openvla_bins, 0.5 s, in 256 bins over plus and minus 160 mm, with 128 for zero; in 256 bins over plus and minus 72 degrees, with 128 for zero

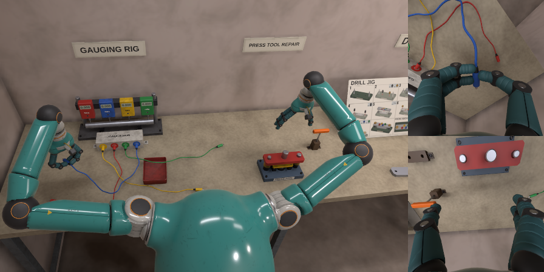R 384 -52 1306, -8 64 76, -99 5 -14, 126, tips 0 -75 146, 12 74 147, -12 74 147. L -501 103 1134, -5 71 70, -65 51 -56, 4, tips 0 12 129, 12 -8 130, -12 -10 131. Base. Camera 1923, 5 -71 -70

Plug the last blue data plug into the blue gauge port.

128 128 128 128 128 128 255 128 128 128 128 128 128 128 128 128 128 128 128 128 128 128 0 128 128 128 128 128 128 128 128 128 157 152 128
